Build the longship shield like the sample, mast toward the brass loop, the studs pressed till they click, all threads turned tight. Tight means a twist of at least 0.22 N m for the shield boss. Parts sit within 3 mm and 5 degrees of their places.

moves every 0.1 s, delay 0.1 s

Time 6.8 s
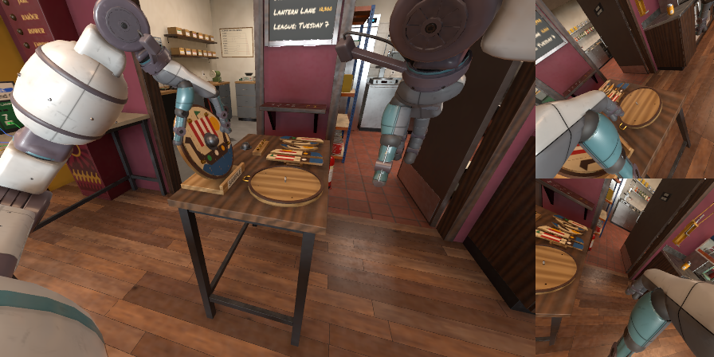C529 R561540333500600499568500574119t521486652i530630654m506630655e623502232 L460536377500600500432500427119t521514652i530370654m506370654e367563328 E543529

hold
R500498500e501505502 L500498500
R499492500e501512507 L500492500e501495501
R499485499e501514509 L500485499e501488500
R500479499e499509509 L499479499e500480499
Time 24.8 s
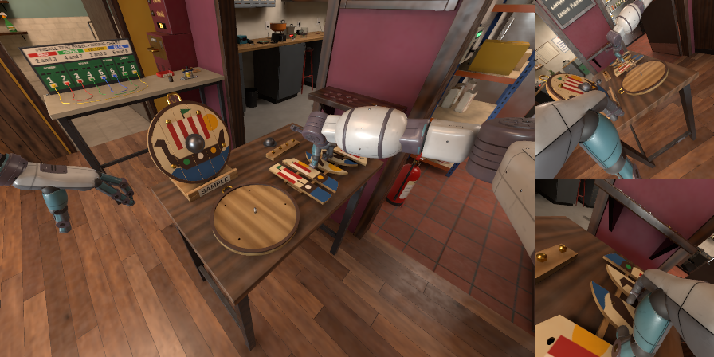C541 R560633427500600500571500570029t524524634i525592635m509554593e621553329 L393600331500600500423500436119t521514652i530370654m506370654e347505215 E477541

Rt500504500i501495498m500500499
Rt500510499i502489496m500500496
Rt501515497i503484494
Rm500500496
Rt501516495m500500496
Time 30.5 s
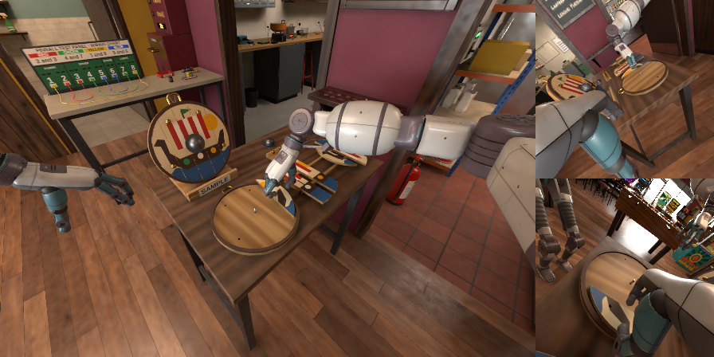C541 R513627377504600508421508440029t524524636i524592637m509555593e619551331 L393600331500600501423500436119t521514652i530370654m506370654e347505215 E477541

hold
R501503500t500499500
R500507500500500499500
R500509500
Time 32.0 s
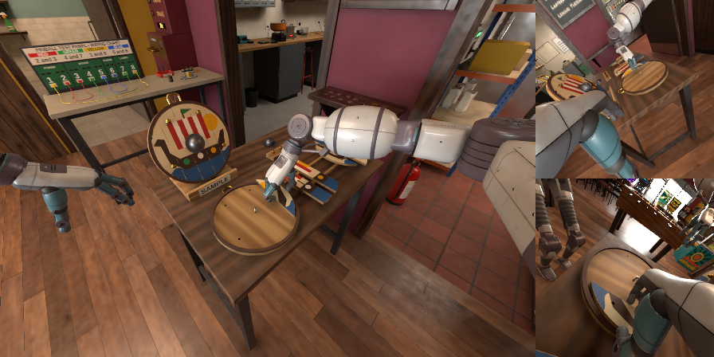C541 R513631377505600508421509439029t524524634i524593636m509555593e619553331 L393600331500600500423500436119t521514652i530370654m506370654e347505215 E477541

Rm500500497
Rt500503499i500496498m500500496
hold
R500500500i500497498m500500498
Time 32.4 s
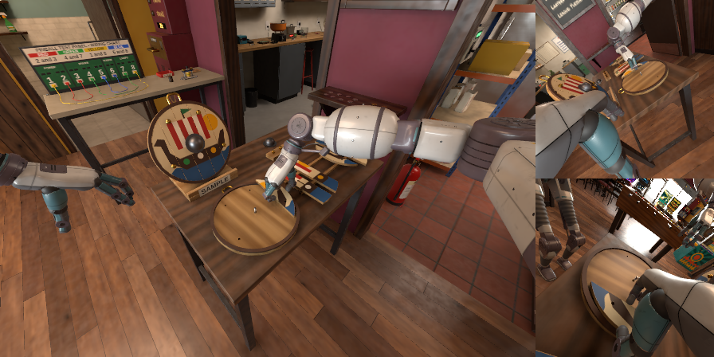C541 R513631377505600508421509439029t524524635i524592637m509555590e619553331 L393600331500600500423500436119t521514652i530370654m506370654e347505215 E477541

R500498500
R500497500t500504499m500500499
R499496500499498501500t500505499i500496499m500500498
R498496498497495502500
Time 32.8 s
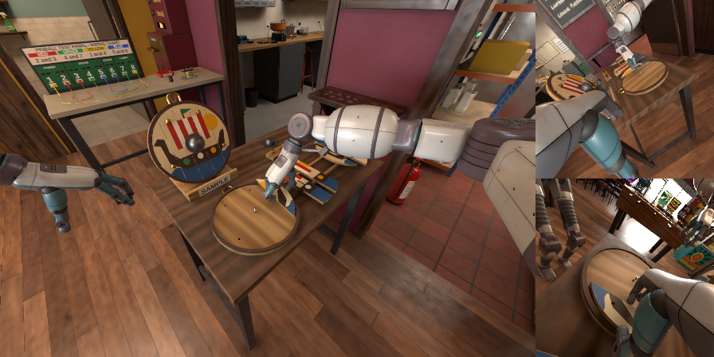C541 R513631377505600508421509439029t524524635i524592636m509555588e618553331 L393600331500600500423500436119t521514652i530370654m506370654e347505215 E477541

R497497497495493503500t501506499i501495499m500500498e493500504
R497497497494492503500i501494499
R498497498495494503500t501507498m500500498
Ri501493498
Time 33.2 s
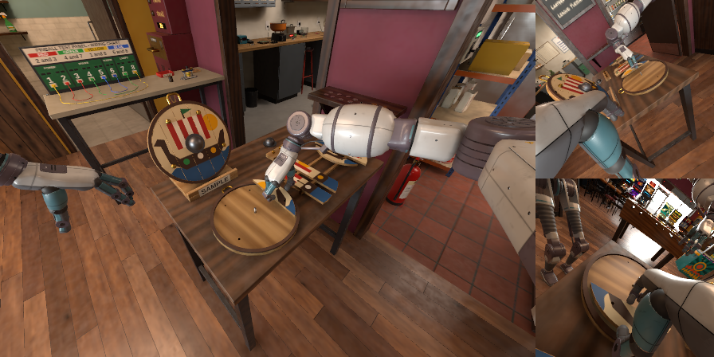C541 R512629376500600501427501431029t524525635i524593637m509555586e616554333 L393600331500600500423500436119t521514652i530370654m506370654e347505215 E477541

R500500500499499500500
Rt500508498i501491498m500500499
hold
R500502500498500499500t500510497i501490497m500500498
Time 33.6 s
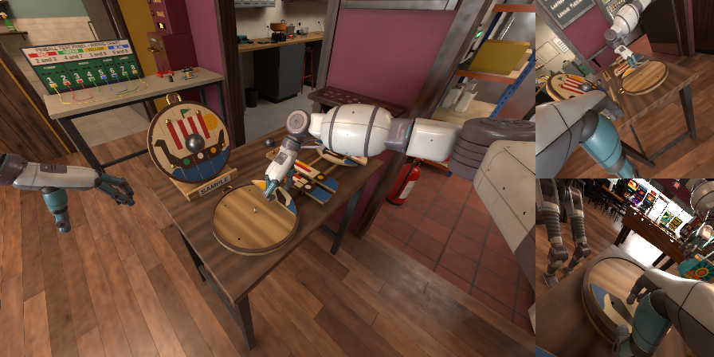C541 R512629375500600500428499430029t524525635i524593637m509555585e615554333 L393600331500600500423500436119t521514652i530370654m506370654e347505215 E477541

R500504501496501498500
R500507502495501497500
R500509502t501511497i502488496m500500499
R501508501
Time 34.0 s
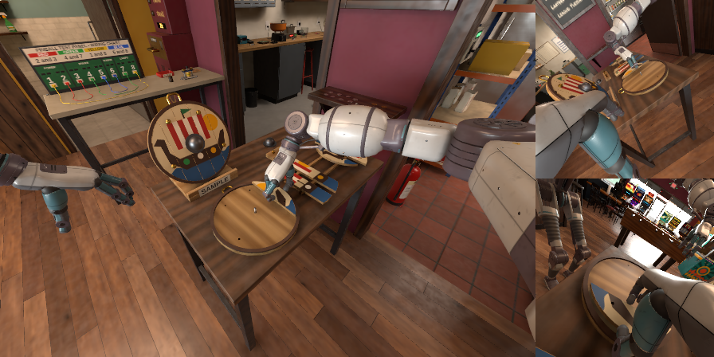C541 R512631376502600495428498431029t524525635i524593637m509555583e612556334 L393600331500600500423500436119t521514652i530370654m506370654e347505215 E477541

R502504502t501513497i502487496m500501498
R502501502
R501500501
Rt500514496i502486495m500500499
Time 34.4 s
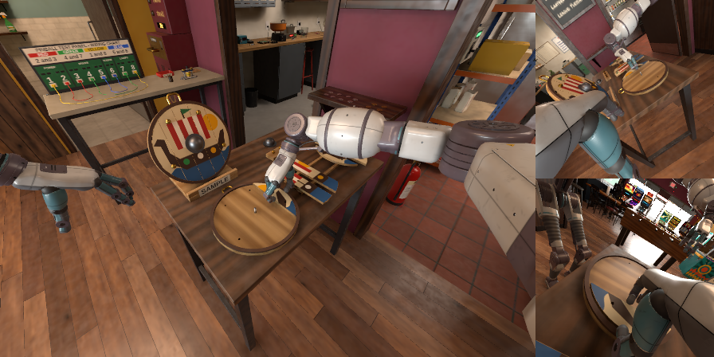C541 R512633376503600494428498431029t525525635i524592637m509556581e612556334 L393600331500600500423500436119t521514652i530370654m506370654e347505215 E477541

hold
Rt500515496i502484495m500500498
Rt500508498i501492498m500500499
Rt501500500i501500500m500500501
R500499500t500499501i500501501
R500498500m500500501
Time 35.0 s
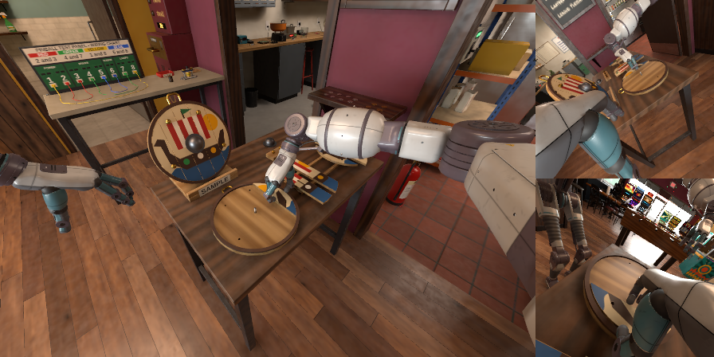C541 R512633376503600495428498431029t525525635i525593637m509556581e612556334 L393600331500600500423500436119t521514652i530370654m506370654e347505215 E477541

R500490500
R500479500t500499501m500499505
R505472505500507500500t500499501m500500507e511486496
R515473514500520500500i500501500m500500507e524485489
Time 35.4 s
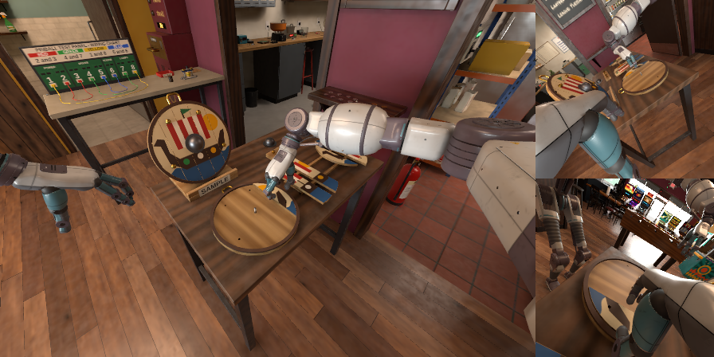C541 R512627376503600495427498431031t524523636i524593638m509555583e613555334 L393600331500600500423500436119t521514652i530370654m506370654e347505215 E477541

R524481523500532501500t499499500m500500507e535487481
R528491527501538501500m500499505
R529497529501540501500m500499504
R529501529501541501500
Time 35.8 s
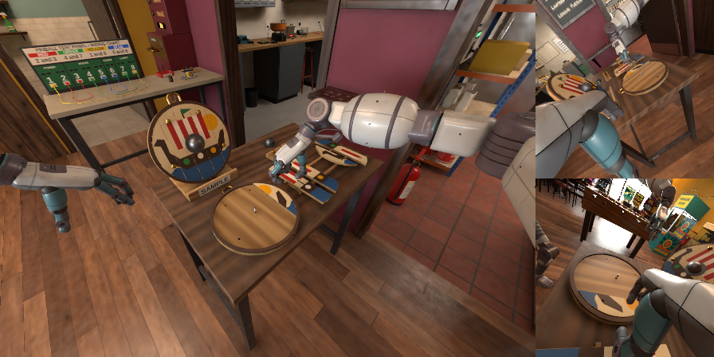C541 R523620387500600495403499477032t523522636i524594638m509554592e627549325 L393600331500600501423500436119t521514652i530370654m506370654e347505215 E477541

R529501530502541500500e531491476
R529500529502541500500e528489477
R529499529502541500500e524488480
R529501528502540500500e519492483
